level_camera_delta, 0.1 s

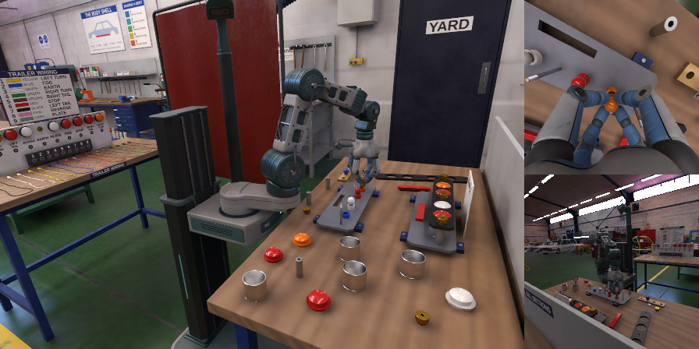R 359 448 1092, 0 100 0, 74 0 67, 18, tips 0 -18 156, 18 0 156, 0 18 157, -18 0 156. Base. Camera 524, -2 35 94, 100 7 0

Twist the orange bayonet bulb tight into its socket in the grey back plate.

R500512500500500500485t500516492i474500484m500474483r526500484
